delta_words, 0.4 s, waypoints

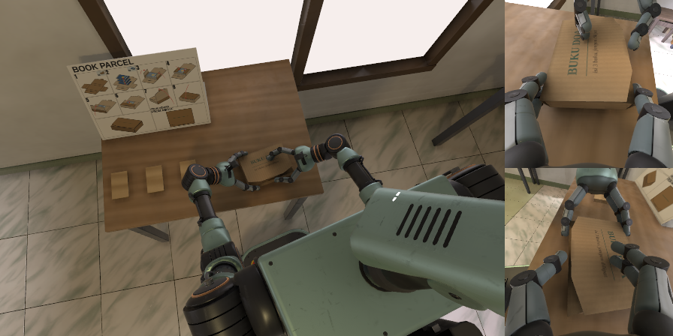R 97 1093 365, -86 49 -16, -28 -18 94, 64, tips 0 -41 145, 12 40 146, -12 39 146. L 5 1120 363, 74 60 30, 36 1 -93, 121, tips 0 70 146, 12 -67 147, -12 -69 146. Base. Camera 1151, 1 95 32, 100 -2 0

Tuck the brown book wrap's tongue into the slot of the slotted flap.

R right 2 down 4 near 4 tipnear 1 tipright 1 close 2t500500500i500500500m500496499 L right 0 tipaway 0 close 15t500489503i500515504m500506502 B500500500
